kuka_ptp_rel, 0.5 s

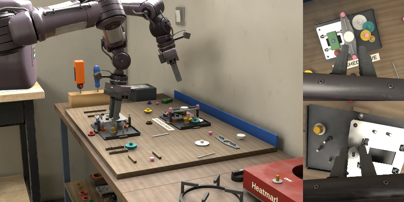R joints 103 -8 -115 81 -70 25 154, 406 71 76, -16 -7 -98, -42 91 0, 19. L joints 106 21 -107 69 -69 6 -51, 670 116 201, 34 -6 -94, -18 -98 0, 16. Torso joints 727. Base. Camera 222 -1383 487, 21 95 -24, 98 -22 -1

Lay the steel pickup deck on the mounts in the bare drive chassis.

R: PTP_REL {A1 -0.89, A2 -0.41, A3 -0.56, A4 -0.77, A5 0.43, A6 -0.50, A7 -0.24}
R: GRIP(0.3)
